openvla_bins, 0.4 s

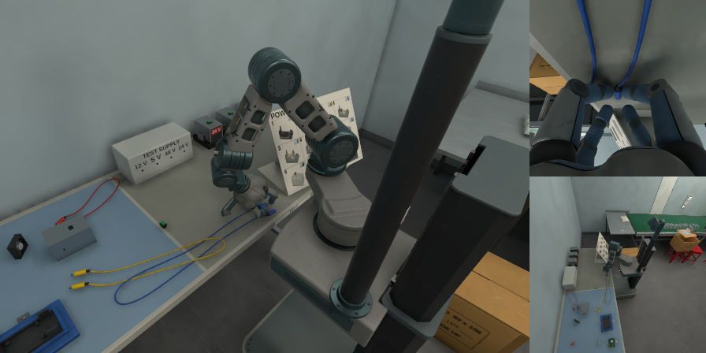R -4 86 1022, 40 39 83, -3 -90 44, 26, tips 0 -22 157, 22 0 157, 0 23 157, -23 0 157. Base. Camera 735, 5 -78 -63

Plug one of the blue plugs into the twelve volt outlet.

128 128 128 128 128 128 0 128 141 121 107 128 117 128 107 116 149 128 116 128 128 128
